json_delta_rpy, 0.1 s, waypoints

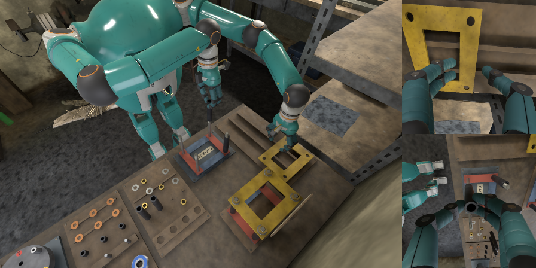R 399 68 219, 3 -2 -100, 100 -1 3, 10, tips 0 -14 144, 12 13 146, -12 14 146. L 624 231 59, 4 -1 -100, -100 0 -4, 42, tips 0 30 146, 12 -29 147, -12 -29 146. Base. Camera 794 -251 705, -49 34 -80, 62 79 -5

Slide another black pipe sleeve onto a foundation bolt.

{"right": {"position": {"x": 0.1, "y": -0.1, "z": -42.9}, "grip": 0.00, "thumb": {"thumb_x": 0.0, "thumb_y": 13.1, "thumb_z": -5.6}, "index": {"index_x": 0.0, "index_y": -11.6, "index_z": -4.6}, "middle": {"middle_x": 0.0, "middle_y": -9.8, "middle_z": -3.3}}, "left": {"position": {"x": 0.0, "y": 0.4, "z": 0.1}, "thumb": {"thumb_x": 0.0, "thumb_y": 0.1, "thumb_z": 0.0}, "index": {"index_x": 0.0, "index_y": -0.1, "index_z": -0.1}, "middle": {"middle_x": 0.0, "middle_y": -0.1, "middle_z": -0.1}}, "base": {"forward": -0.2, "left": -0.1, "turn_left": 0.0}}
